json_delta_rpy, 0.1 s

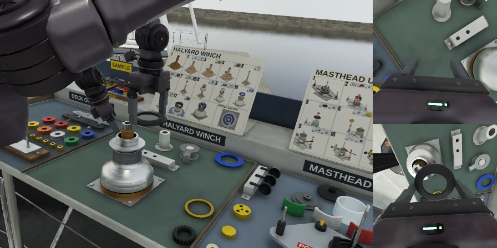R 469 -112 220, 1 2 -100, 99 -13 1, 103. L 570 97 84, 34 -25 -91, -60 -80 -1, 80. Base. Camera -148 -561 501, 82 44 -37, 50 -86 8

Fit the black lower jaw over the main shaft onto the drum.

{"right": {"position": {"x": -11.6, "y": 13.5, "z": -3.3}, "rotation": {"roll": -0.4, "pitch": 0.2, "yaw": 0.2}, "grip": 0.81}, "left": {"position": {"x": 0.2, "y": 0.5, "z": 0.0}}}
